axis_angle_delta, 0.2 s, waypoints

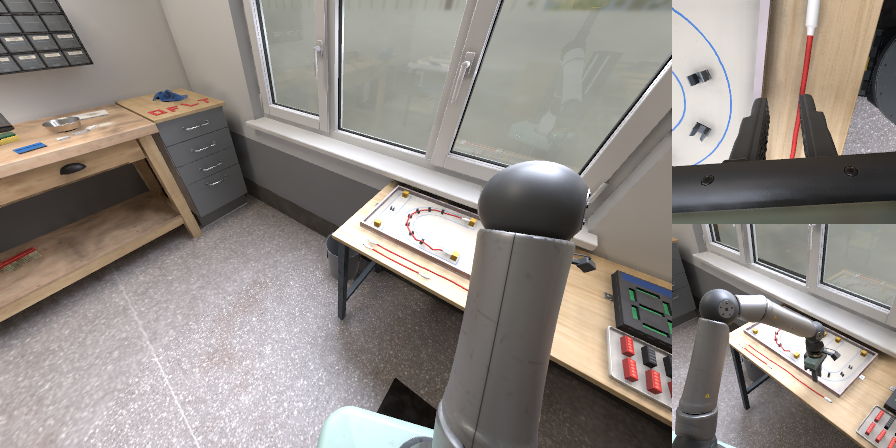R 489 -236 75, -5 -14 -99, -98 20 2, 24. Base. Camera 14 170 657, 72 17 -67, 23 -97 0

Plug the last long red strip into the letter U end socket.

position: -3.1 -3.8 -0.5; rotation: -0.23 -0.06 -0.97 7.4
base: 0.0 0.0 0.0
